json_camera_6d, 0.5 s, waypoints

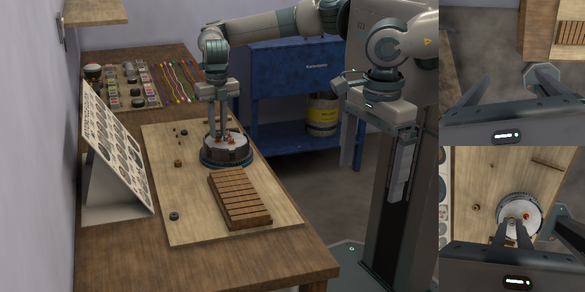R -4 -43 1475, 2 89 46, 93 -19 32, 23. L 285 59 895, 2 89 46, -41 -42 81, 128. Base. Camera 1552, -2 -89 -46
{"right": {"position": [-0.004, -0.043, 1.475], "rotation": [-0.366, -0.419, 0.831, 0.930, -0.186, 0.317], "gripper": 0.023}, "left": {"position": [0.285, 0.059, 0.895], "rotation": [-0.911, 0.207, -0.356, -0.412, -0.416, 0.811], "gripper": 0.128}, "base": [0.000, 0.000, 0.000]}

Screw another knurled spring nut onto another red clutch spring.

{"right": {"position": [-0.005, -0.048, 1.471], "rotation": [-0.364, -0.421, 0.831, 0.931, -0.187, 0.313], "gripper": 0.038}, "left": {"position": [0.285, 0.059, 0.895], "rotation": [-0.911, 0.206, -0.357, -0.412, -0.416, 0.811], "gripper": 0.128}, "base": [0.000, 0.000, 0.000]}
